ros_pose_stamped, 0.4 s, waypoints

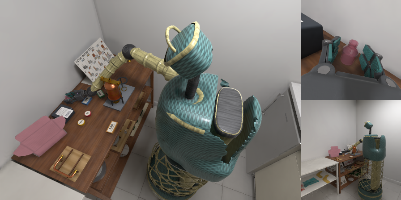R 1042 -64 41, 85 46 -25, 47 -88 0, 66. Base. Camera 52 490 1091, 23 -58 -78, -94 -35 -1
pose: {position: {x: 1.0420, y: -0.0638, z: 0.0412}, orientation: {x: -0.766, y: -0.191, z: -0.595, w: 0.150}}
gripper: {position: 0.0663}
base: {forward: 0.0000, left: 0.0000, turn_left: 0.000}

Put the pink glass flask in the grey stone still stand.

pose: {position: {x: 1.0422, y: -0.0641, z: 0.0400}, orientation: {x: -0.766, y: -0.191, z: -0.595, w: 0.149}}
gripper: {position: 0.0263}
base: {forward: 0.0001, left: 0.0000, turn_left: 0.000}
